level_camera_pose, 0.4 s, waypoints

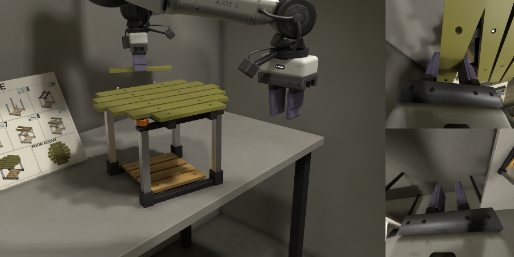R 173 256 797, 1 100 -1, -73 1 68, 24. L -166 287 1339, 2 100 -8, 13 -8 -99, 41. Base. Camera 1317, 0 35 94, 100 1 0
R543564449501600499427501568024 L459572585502600492513492401041 B500500500

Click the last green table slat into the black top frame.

L457572571507599489552487416032
